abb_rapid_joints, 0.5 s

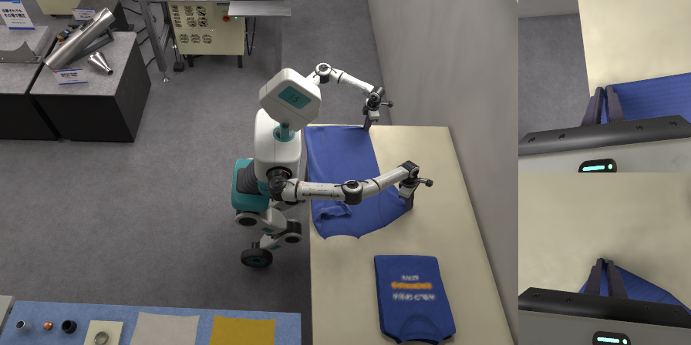R joints 101 12 -110 46 -86 78 -111, 682 -197 817, 24 -17 -95, -59 -81 0, 13. L joints 102 46 -101 80 -81 89 37, 537 301 814, 0 0 -100, 7 -100 0, 13. Torso joints 204. Base. Camera 23 -1128 2446, -4 56 -83, 100 3 -2
T_ROB_R: MoveAbsJ [101.2,12.5,-110.1,46.0,-86.1,78.5,-111.0], vmax, fine, tool0;
T_ROB_R: g_MoveTo 13.1;
T_ROB_L: MoveAbsJ [102.2,45.7,-101.1,80.1,-81.4,89.3,37.4], vmax, fine, tool0;
T_ROB_L: g_MoveTo 13.2;
Set_torso [204.3];
Set_base [0.0,0.0,0.0];

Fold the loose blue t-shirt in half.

T_ROB_R: MoveAbsJ [101.3,13.8,-110.2,47.7,-86.2,78.3,-110.7], vmax, fine, tool0;
T_ROB_R: g_MoveTo 5.1;
T_ROB_L: MoveAbsJ [101.9,44.9,-101.1,80.2,-81.5,88.9,38.3], vmax, fine, tool0;
T_ROB_L: g_MoveTo 5.2;
